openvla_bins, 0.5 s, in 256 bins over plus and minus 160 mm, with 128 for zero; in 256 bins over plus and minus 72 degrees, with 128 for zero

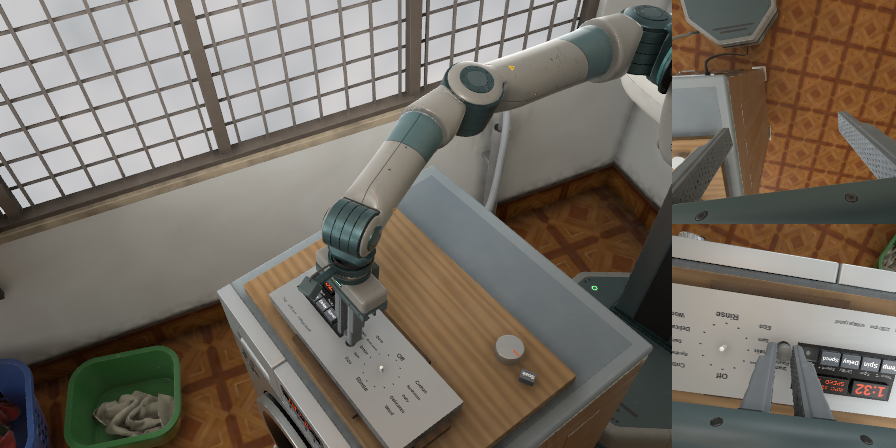R 23 184 1107, 0 69 73, -57 -59 56, 17. L 584 158 833, 8 64 76, 65 55 -53, 128. Camera 1049, -8 -64 -76

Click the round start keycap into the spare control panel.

130 133 133 128 128 128 0 128 128 128 128 128 128 255
